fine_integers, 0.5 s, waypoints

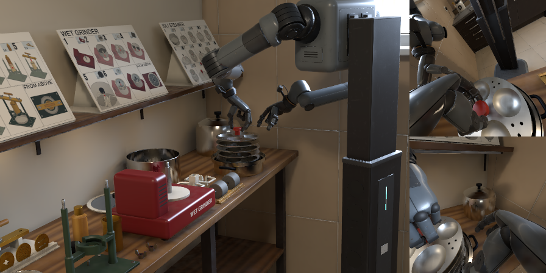R 451 -76 979, 18 54 -82, 91 -41 -7, 41, tips 18 3 123, 27 87 125, 6 35 76, -13 40 67. L 492 51 991, 14 13 -98, 76 62 19, 28, tips 17 -24 124, 26 -69 124, 6 -67 124, -14 -43 56. Base. Camera -1095 1672 1473, 72 -65 -22, -68 -74 -4
45063,-7629,97882,-22675,-14368,-6506,4114,1775,309,12342,2719,8672,12502,560,3473,7638,-1312,4039,6669,49233,5064,99133,13022,27685,2787,2804,1733,-2360,12367,2557,-6929,12418,560,-6701,12383,-1359,-4317,5641,0,0,0

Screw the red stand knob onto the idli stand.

45134,-7591,97856,-22670,-14367,-6495,4111,1787,337,12345,2645,8700,12501,560,3465,7638,-1318,4038,6678,49415,5004,99116,22747,19179,2168,1302,1711,-3397,12152,2556,-6248,12287,560,-6332,12250,-1339,-4241,5607,3,0,6
